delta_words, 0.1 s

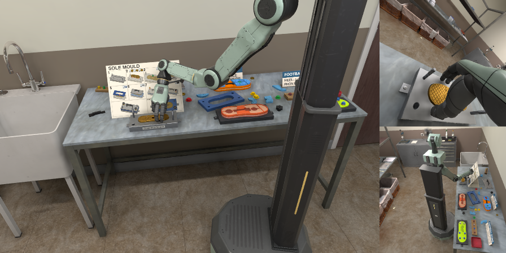R -182 773 1247, -12 99 1, -20 -2 -98, 78, tips 19 7 149, 31 103 150, 8 106 150, -13 51 72. Base. Camera 825, -2 57 82, 100 4 0

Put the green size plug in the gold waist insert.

R open 4t500498500i500503500m500501500r500499506 B500500500
